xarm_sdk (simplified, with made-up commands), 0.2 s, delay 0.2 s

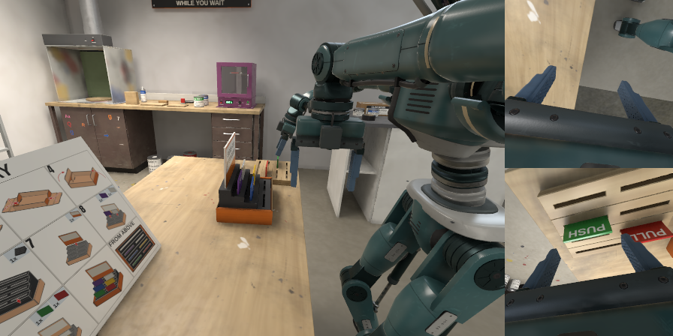R 439 -366 93, 34 1 -94, -1 100 1, 93. L 341 217 206, -1 0 -100, -100 2 1, 94. Base. Camera 416 673 399, 12 -93 -36, -99 -14 2
right.set_servo_cartesian([439.3, -365.6, 93.4, 179.6, 19.7, -179.6])
right.set_gripper_position(717)
left.set_servo_cartesian([341.1, 217.3, 205.8, 179.5, 0.1, -91.0])
left.set_gripper_position(730)
base.move(0.0, 0.0, 0.0)

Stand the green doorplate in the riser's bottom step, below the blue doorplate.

right.set_servo_cartesian([439.3, -366.9, 89.9, 179.6, 19.8, -179.8])
left.set_servo_cartesian([341.1, 217.3, 205.7, 179.5, 0.2, -91.0])
base.move(0.1, -0.1, 0.0)
